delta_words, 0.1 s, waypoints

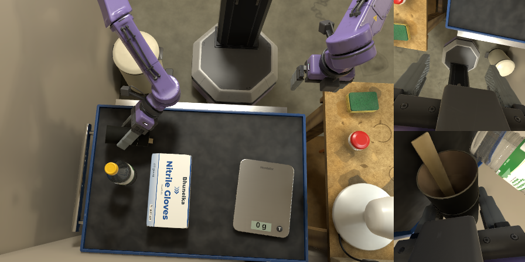R -231 1029 207, -67 48 -56, 16 -64 -75, 58. L 292 812 299, 0 100 0, -100 0 5, 94. Camera 1080, 0 98 22, 100 0 0

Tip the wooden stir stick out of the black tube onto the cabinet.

R right 2 up 1 tipleft 3 close 5 L right 0
